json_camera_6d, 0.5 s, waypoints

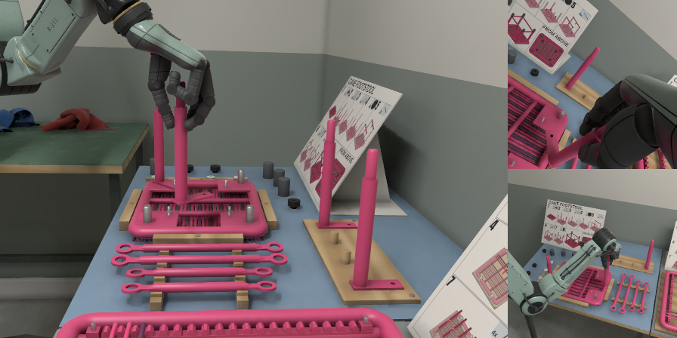R -124 -85 841, -2 97 26, 100 1 5, 12, tips 19 39 149, 31 67 150, 8 71 150, -13 52 68. Base. Camera 372, 3 -96 -27
{"arm": {"position": [-0.124, -0.085, 0.841], "rotation": [-0.043, -0.261, 0.964, 0.999, 0.013, 0.048], "gripper": 0.012, "thumb": [0.019, 0.039, 0.149], "index": [0.031, 0.067, 0.150], "middle": [0.008, 0.071, 0.150], "ring": [-0.013, 0.052, 0.068]}, "base": [0.000, 0.000, 0.000]}

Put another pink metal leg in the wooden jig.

{"arm": {"position": [-0.176, -0.083, 0.853], "rotation": [-0.179, -0.265, 0.947, 0.983, -0.018, 0.181], "gripper": 0.000, "thumb": [0.021, 0.056, 0.144], "index": [0.029, 0.059, 0.147], "middle": [0.008, 0.063, 0.147], "ring": [-0.013, 0.051, 0.068]}, "base": [0.000, 0.000, 0.000]}
